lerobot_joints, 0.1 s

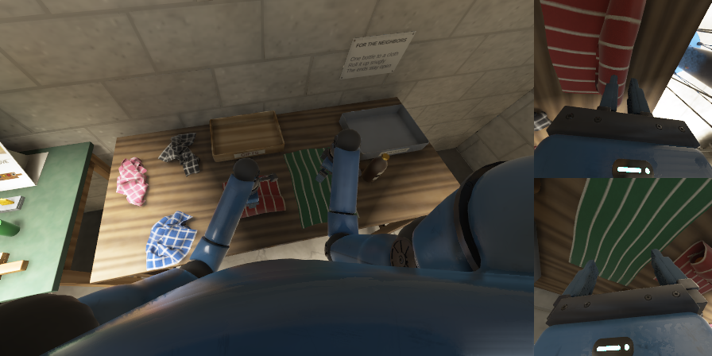R joints 18 6 108 2 -106 -57, 474 -331 139, 14 0 -99, -64 77 -9, 94. L joints -35 9 100 1 -111 125, 406 -14 113, -4 0 -100, -100 0 4, 21. Torso joints 777. Base. Camera 95 -13 865, 47 -9 -88, -19 -98 0
{"right_j1.pos": 17.6, "right_j2.pos": 6.1, "right_j3.pos": 108.0, "right_j4.pos": 2.4, "right_j5.pos": -106.4, "right_j6.pos": -56.8, "right_grip.pos": 100, "left_j1.pos": -34.5, "left_j2.pos": 8.9, "left_j3.pos": 100.0, "left_j4.pos": 1.2, "left_j5.pos": -110.7, "left_j6.pos": 124.8, "left_grip.pos": 22, "t1.pos": 777.0, "forward.pos": 0.0, "left.pos": 0.0, "turn_left.pos": 0.0}

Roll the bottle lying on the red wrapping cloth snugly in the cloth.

{"right_j1.pos": 17.6, "right_j2.pos": 6.1, "right_j3.pos": 108.0, "right_j4.pos": 2.4, "right_j5.pos": -106.3, "right_j6.pos": -56.7, "right_grip.pos": 100, "left_j1.pos": -37.9, "left_j2.pos": 3.8, "left_j3.pos": 105.2, "left_j4.pos": -2.0, "left_j5.pos": -106.6, "left_j6.pos": 127.2, "left_grip.pos": 8, "t1.pos": 777.1, "forward.pos": 0.0, "left.pos": 0.0, "turn_left.pos": 0.0}
